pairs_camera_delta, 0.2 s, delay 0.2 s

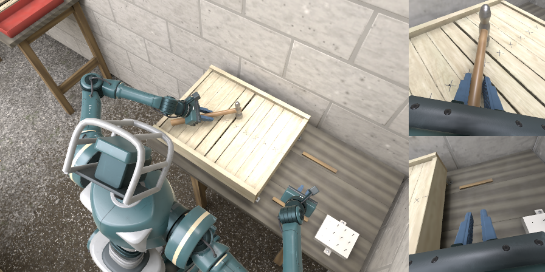R 370 202 1179, 47 -24 85, 81 50 -30, 16. L 23 -87 1363, 78 15 61, 12 92 -38, 23. Base. Camera 1287, -5 -51 -86

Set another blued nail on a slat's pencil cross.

R: position x=+61 y=+86 z=-15 rotation rx=-2.2 ry=+4.0 rz=+8.8 | L: position x=+2 y=+4 z=+8 rotation rx=-0.1 ry=-0.1 rz=+0.3 grip=+13
